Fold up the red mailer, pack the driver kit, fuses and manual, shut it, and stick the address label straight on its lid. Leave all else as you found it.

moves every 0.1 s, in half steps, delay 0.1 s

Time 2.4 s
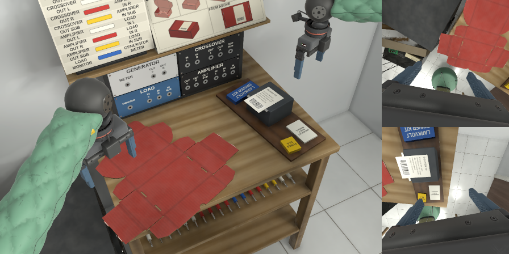C547 R587694488500600500571500570110e701624431 L450678380500600500571500570110e426642257

hold
R501496496
R501494496 L501494496
R501486498e485486507 L501486496e499494513
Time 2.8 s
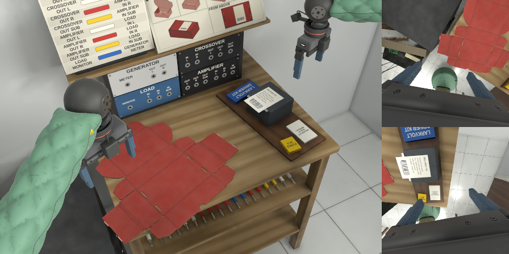C547 R587694488500600500571500570110e701624431 L449678380500600500571500570110e426642257

R499470497e484470509 L499472497e499480513
R500456496e485456507 L499458497e499464513
R501444496e485450505 L500446496e501458513
R501442496e485452505 L501444496e501458513
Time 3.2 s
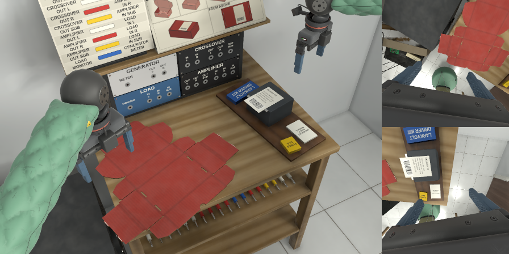C547 R587688488500600500571500570110e701619431 L449671380500600500571500570110e426638257

R501450496e485454507 L501450496e501462513
R499454497e482454508 L499456497e499462513
R499456497e484454509 L499458497e499462513
R500454496e485454507 L499456497e499462513
